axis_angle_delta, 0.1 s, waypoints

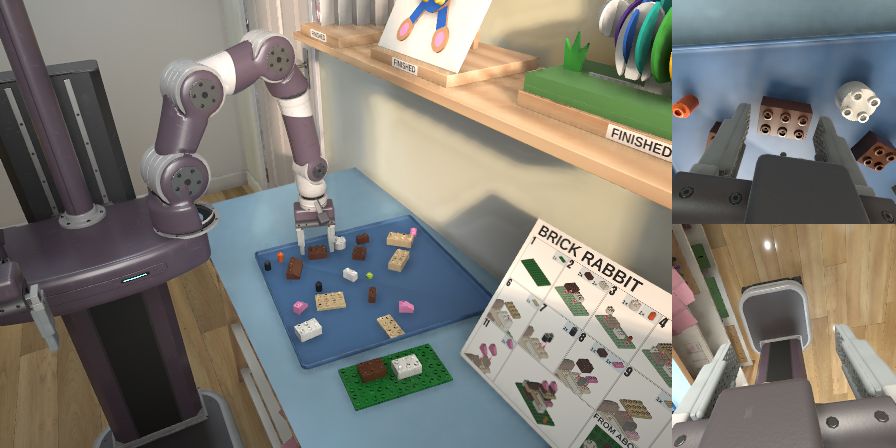R 335 -97 260, 0 0 -100, 0 -100 0, 94. L -8 488 32, 0 0 -100, 32 95 0, 62. Base. Camera 974 114 742, -78 34 -52, 43 90 -5

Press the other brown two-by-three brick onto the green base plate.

right position: 0.0 0.0 0.0
left position: 0.0 0.0 -0.9; rotation: 0.84 -0.15 -0.52 0.4
base: 0.0 0.0 0.0
